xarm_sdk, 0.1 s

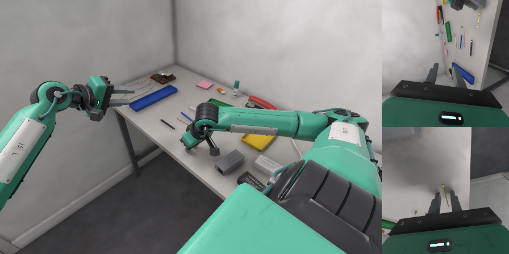R 474 -426 18, 35 -3 -94, 8 100 0, 24. L 633 -296 239, 3 -92 -39, 28 39 -88, 36. Camera 114 -63 573, 53 -53 -66, -71 -71 0
right.set_servo_cartesian([473.6, -425.9, 17.9, -179.9, 20.7, 175.2])
right.set_gripper_position(185)
left.set_servo_cartesian([632.8, -296.1, 239.0, -114.1, 15.9, 175.0])
left.set_gripper_position(278)

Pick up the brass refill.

right.set_servo_cartesian([473.8, -425.9, 12.7, -179.9, 20.7, 175.2])
